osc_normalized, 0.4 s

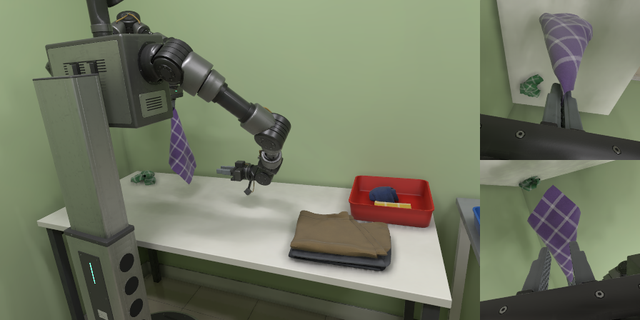R 413 -162 165, -3 100 0, -100 -3 0, 27. L 421 87 411, 0 21 -98, -100 0 0, 2. Base. Camera -743 -928 636, 83 48 -30, 48 -87 -8

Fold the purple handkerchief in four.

[0.000, 0.000, 0.000, 0.000, 0.000, 0.000, 0.50, 0.000, 0.000, 0.000, 0.000, 0.000, 0.000, 1.00, 0.000, 0.000, 0.000]
